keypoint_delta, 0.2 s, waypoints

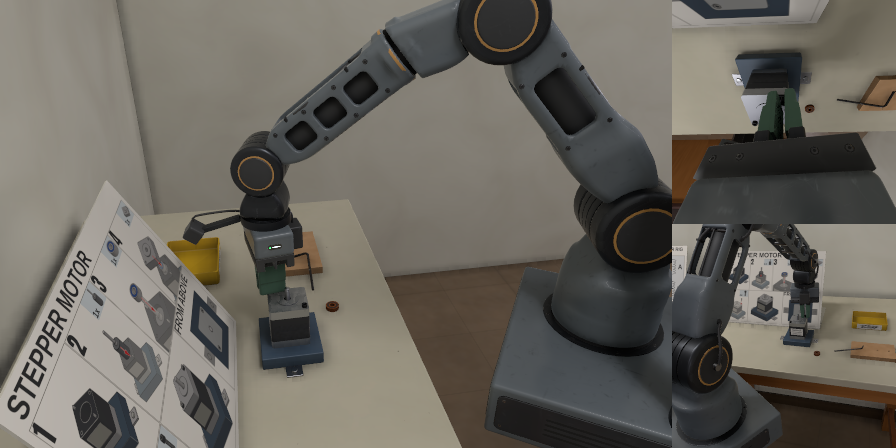R -99 457 680, 0 100 0, -32 0 95, 7. Base. Camera 560, 0 47 88, 100 1 0

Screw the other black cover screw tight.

R498502500488500506512500494 B500500500
